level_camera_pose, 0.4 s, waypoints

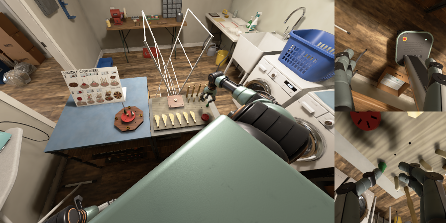R 312 683 583, 4 100 6, -87 1 48, 31, tips 0 -25 146, 12 23 147, -12 23 147. L -310 673 -91, -4 100 -2, 81 4 59, 126, tips 0 75 145, 12 -74 147, -12 -74 147. Base. Camera 1597, 0 82 57, 100 0 0
R578671396504600506413501548031t500500500i500500500m500500500 L423668227496600498581504559126t500500500i500500500m500500500 B500500500

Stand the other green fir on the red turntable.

R586674397506599508420500560031t500501500 L422668227497600498581504559126
